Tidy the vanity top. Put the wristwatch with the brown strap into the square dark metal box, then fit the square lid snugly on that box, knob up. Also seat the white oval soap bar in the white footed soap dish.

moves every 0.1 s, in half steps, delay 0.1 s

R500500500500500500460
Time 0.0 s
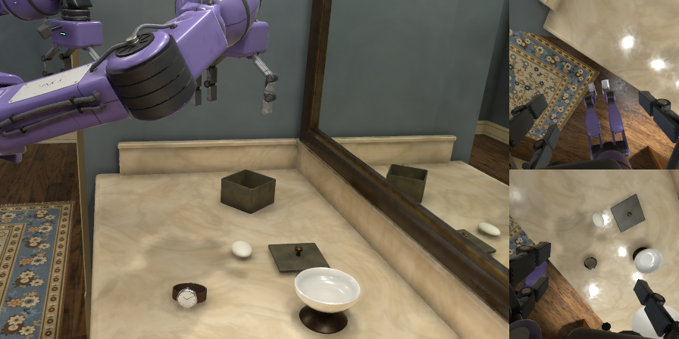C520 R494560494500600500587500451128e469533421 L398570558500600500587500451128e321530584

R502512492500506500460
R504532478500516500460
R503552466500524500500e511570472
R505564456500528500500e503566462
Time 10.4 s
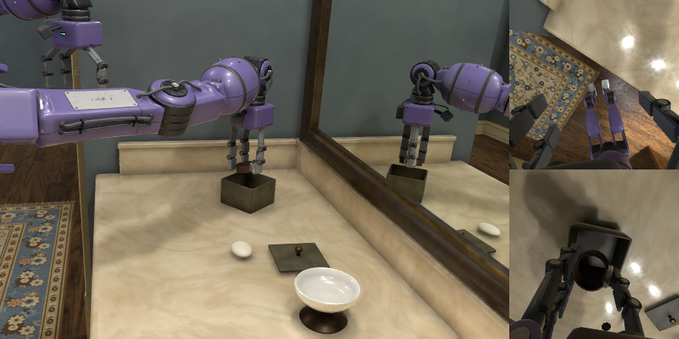C520 R503618579500600500579500439055e460565507 L398570558500600500587500451128e321530583

hold
R500502500
R502512500
R504524500
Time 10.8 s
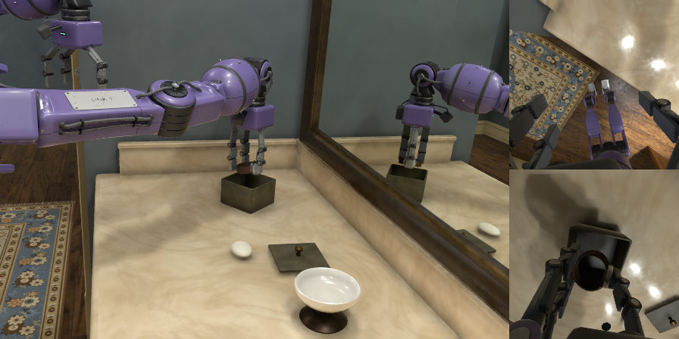C520 R503618579500600500579500439055e460565507 L398570558500600500587500451128e321530583

R504534500
R502540502
R500544500
R500544500
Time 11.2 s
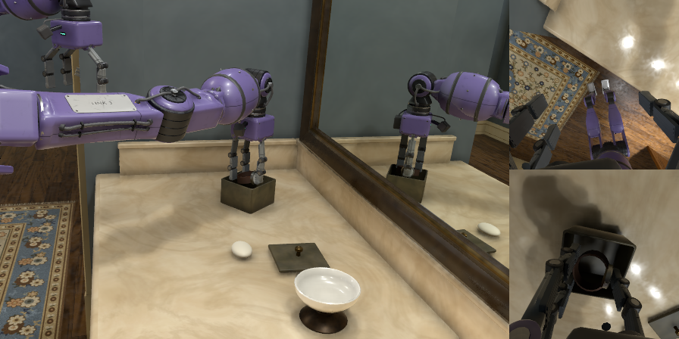C520 R504626579500600500579500439055e459568508 L398570558500600500587500451128e321530583

R500542500
R500542500
R500538502
R500534500500500500510
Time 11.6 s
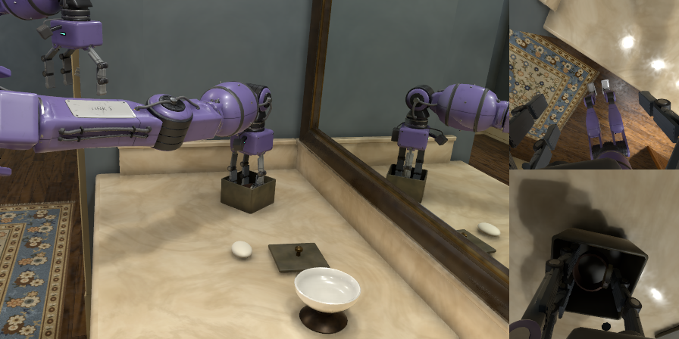C520 R504636579500600500579500439055e458573508 L398570558500600500587500451128e321530583

R500522500500500500507
R500508500
hold
hold
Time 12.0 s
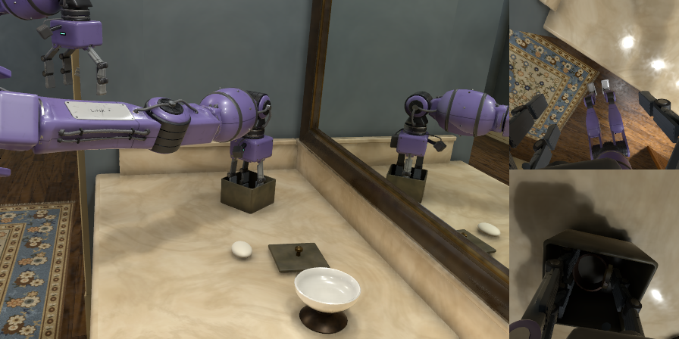C520 R504639579500600500579500439056e457575509 L398570558500600500587500451128e321530583

hold
hold
hold
hold
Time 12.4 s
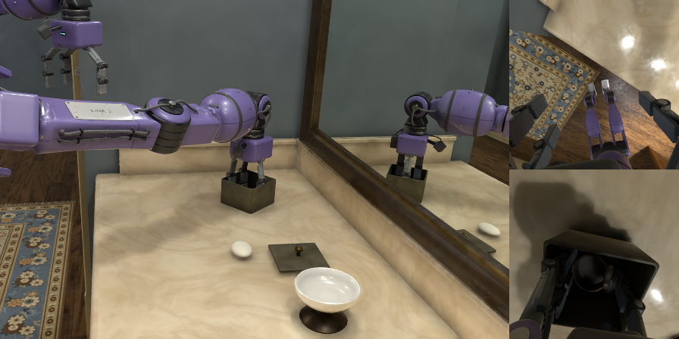C520 R504640579500600500579500439062e457575509 L398570558500600500587500451128e321530583

hold
R500478500
R500452500
R500430500
R500422498
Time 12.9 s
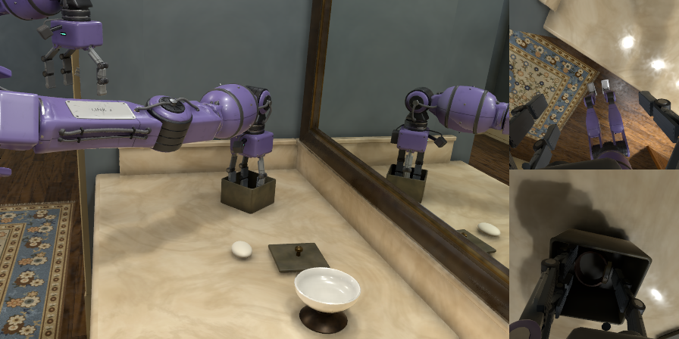C520 R504634579500600500579500439062e458573508 L399570558500600500587500451128e321530583

R500418500
R502420494500504500540e510456496
R511428470500512500540e529464467
R523442442500518500540e543484439
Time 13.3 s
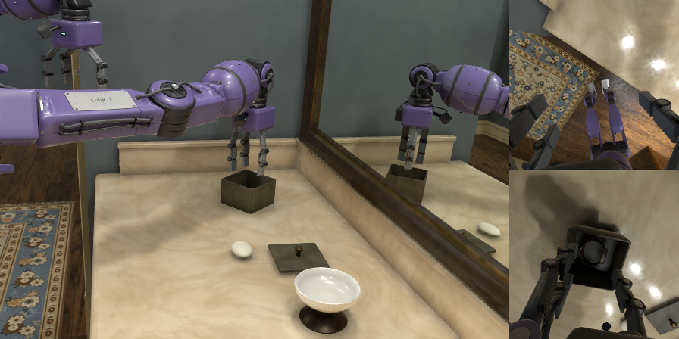C520 R504617579500600500579500438062e460565507 L398570558500600500587500451128e321530583

R532468417500522500540
R536490407500524502540
R538508403498524502535
R538514405498522502500
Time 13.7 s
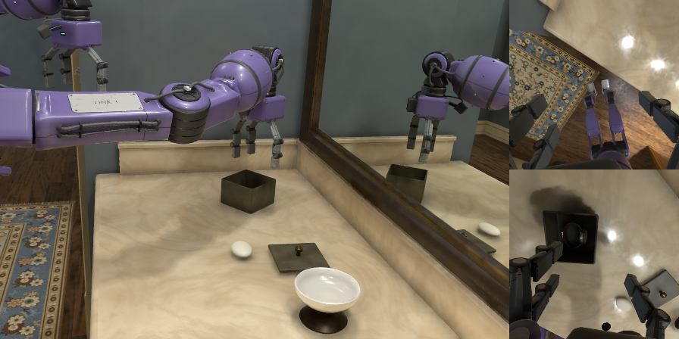C520 R510608563501600500568500427113e470564490 L398570558500600500587500451128e321530583

R536520405500522502500
R536522405500522500500
R536522407500522500500
R534524411500522502500
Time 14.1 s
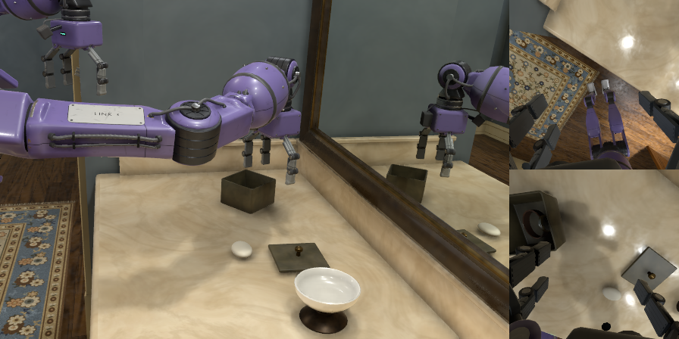C520 R519612542501600500554500416128e477567470 L398570558500600500587500451128e321530583

R534528413498522502500e506494426
R534530415498522500500
R532532417500522500500
R530536419500520500500
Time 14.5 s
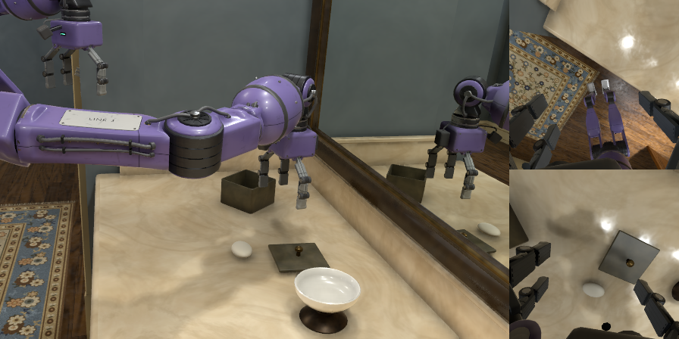C520 R526618522500600500539500408128e479567453 L398570558500600500587500451128e321530583

R527544427500520500500
R523550440500518500500
R515548462498514500500
R508538482498510500500
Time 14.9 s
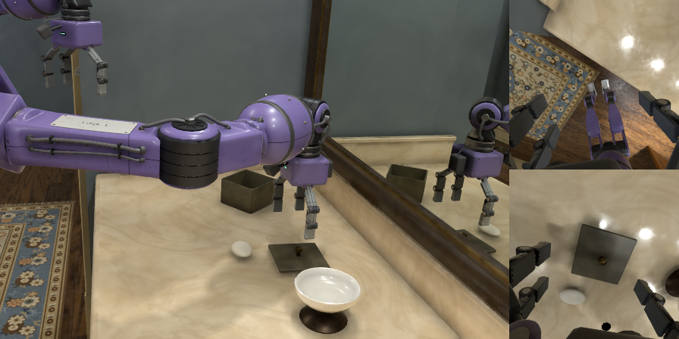C520 R532628506500600500525500403128e479567441 L398570558500600500587500451128e321530583

R502522494500506500500
hold
hold
hold
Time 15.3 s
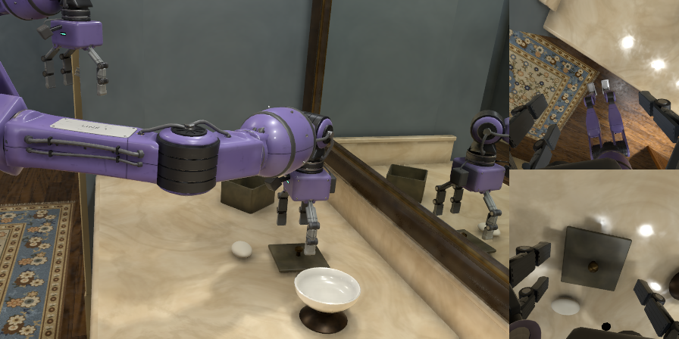C520 R533633504500600500519500402128e478569440 L399570558500600500587500451128e321530583

R500516502
R500532502
R500542500
R500540500
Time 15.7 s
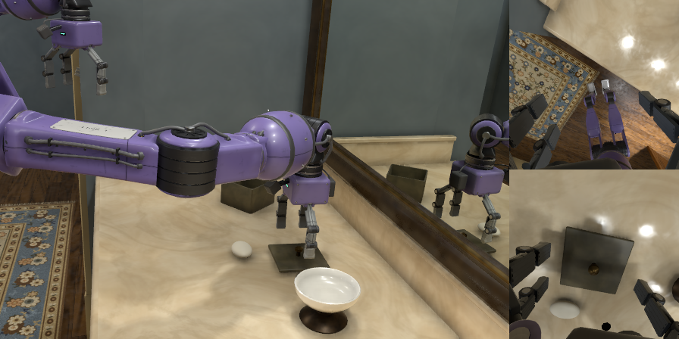C520 R533636504500600500520500402128e478570440 L398570558500600500587500451128e321530583

R500536500
R500528500
R500518500
hold
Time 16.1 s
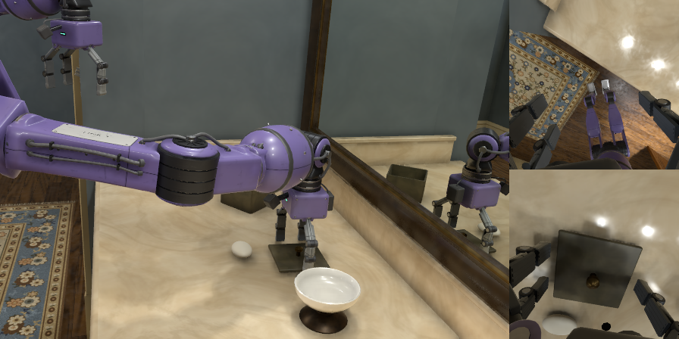C520 R533644504500600500520500402128e478574441 L398570558500600500587500451128e321530583

hold
R500498500500500500460
R500498500500500500460
R500500500500500500460
hold
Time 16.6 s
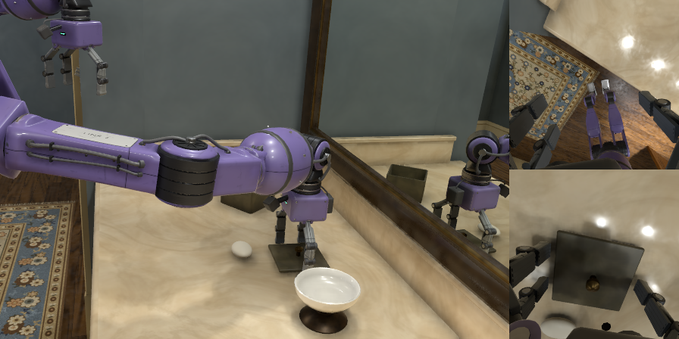C520 R534645504500600500520500402128e478574441 L398570558500600500587500451128e321530583

hold
R500500500500500500460
R500500500500500500490
R500500500500500500490
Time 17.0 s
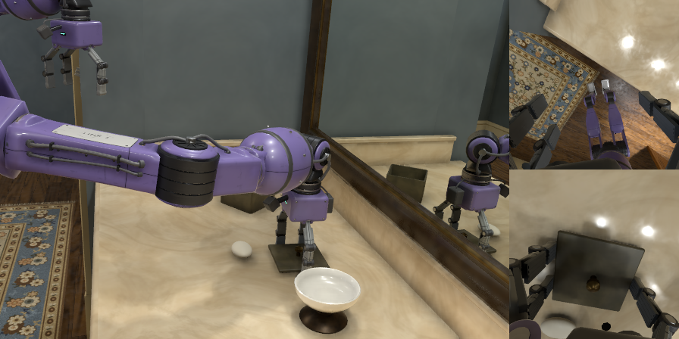C520 R534645504500600500520500402113e478574441 L398570558500600500587500451128e321530583

R500500500500500500490
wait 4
R500478500500498500500
R498452504500494500500
R494428518500488500500
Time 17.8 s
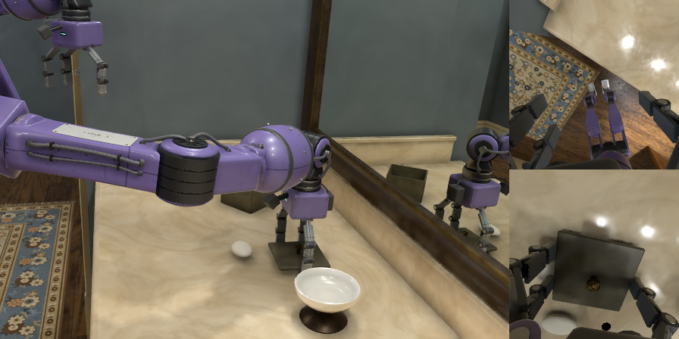C520 R534642504500600500521500402113e478574441 L399570558500600500587500451128e321530583

R487420534500482500500
R477428558500478500500e505480538
R470448579500478500500e505490556
R466462589498478500500
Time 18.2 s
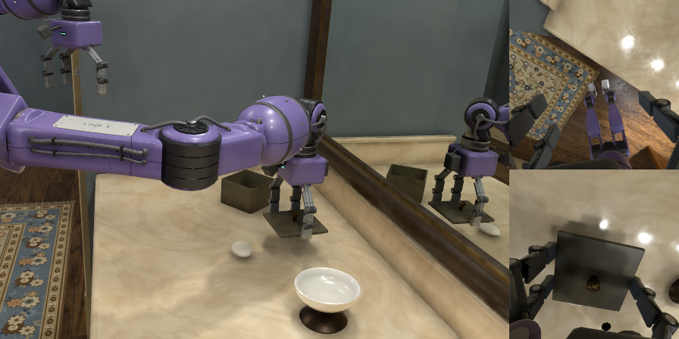C520 R530626514500600500535500406113e479568445 L398570558500600500587500451128e321530583

R464470593500478502500
R464474595502478500500
R462482595500478500500
R462484595500478500500
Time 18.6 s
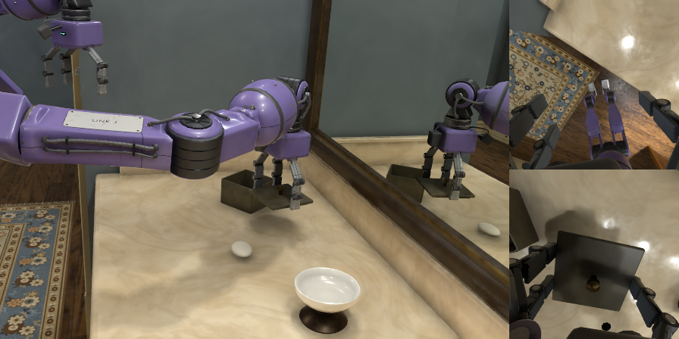C520 R522620534500600500550500414113e478569461 L399570558500600500587500451128e321530583

R464486595500478498500
R464490593500478498500
R464492593502478500500
R466496591502480500500
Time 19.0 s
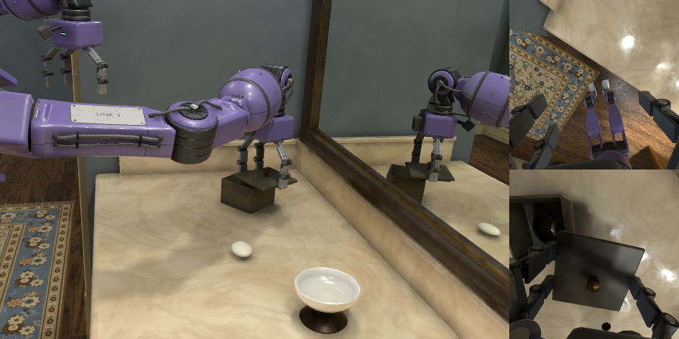C520 R513617555500600499564500423113e474570480 L398570558500600500587500451128e321530583

R466502589500480498500
R468514585500480498500
R472526575502482500500
R481532548502486500500
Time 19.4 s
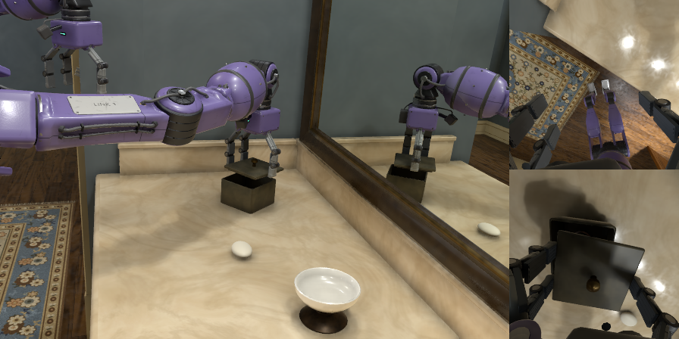C520 R506619574500600499575500434113e465567500 L398570558500600500587500451128e321530583

R492532524502490498500
R500522506
R500508500500498500500
hold
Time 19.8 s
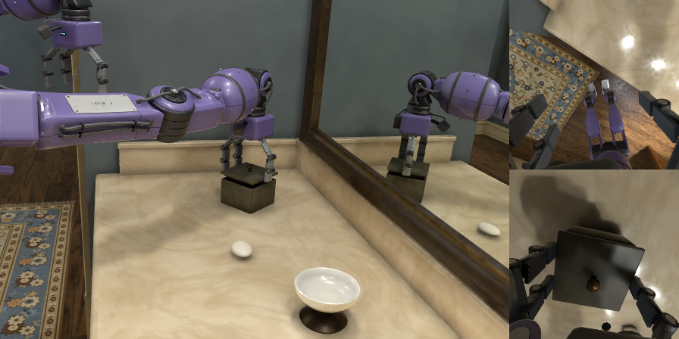C520 R504625579500600500579500439113e459569508 L399570558500600500587500451128e321530583

hold
R500506500
R500512500
R500514500
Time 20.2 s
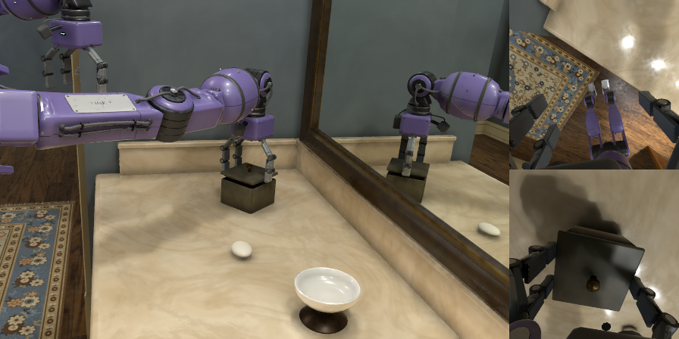C520 R504625579500600500580500439113e459569508 L398570558500600500587500451128e321530583

R500512500
R500512500
R500516500
R500520500
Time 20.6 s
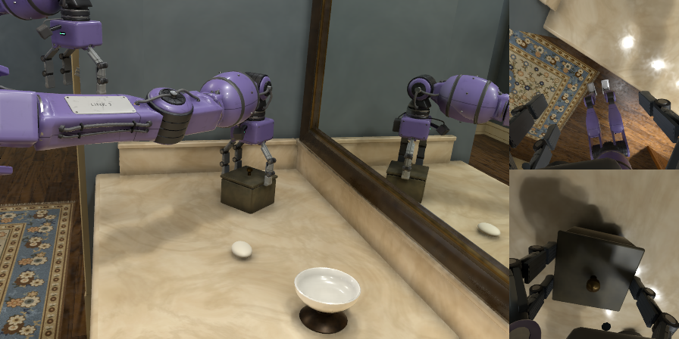C520 R504627579501600500580500439113e459570508 L398570558500600500587500451128e321530583

R500524500
hold
hold
R500508500
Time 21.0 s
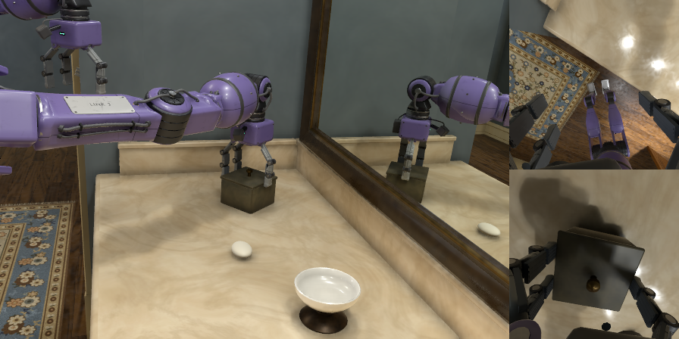C520 R504628580500600500580500439113e458570509 L398570558500600500587500451128e321530583

R500496500
R500484500
R500476498
R500478498
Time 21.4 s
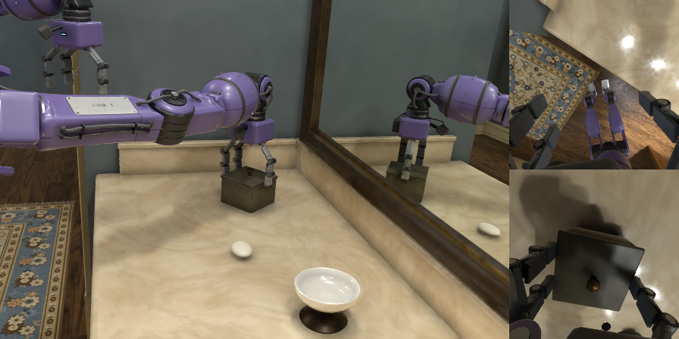C520 R504627580500600500580500439113e459570508 L399570559500600500587500451128e321530584

R500488500
hold
R500494500
R498494500
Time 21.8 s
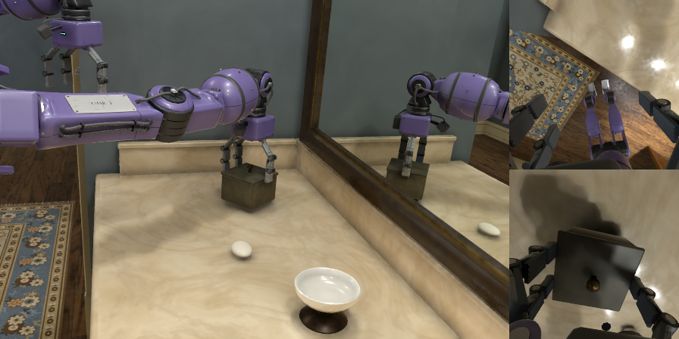C520 R504625580500600500580500439113e459569508 L399570558500600500587500451128e321530583

hold
hold
hold
R500506500
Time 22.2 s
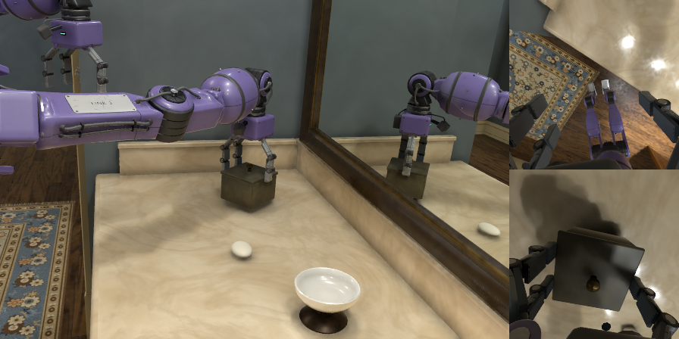C520 R504625580500600500580500439113e459569508 L399570558500600500587500451128e321530583

R500512498
R500514498
R500514500500500500515
R498510500
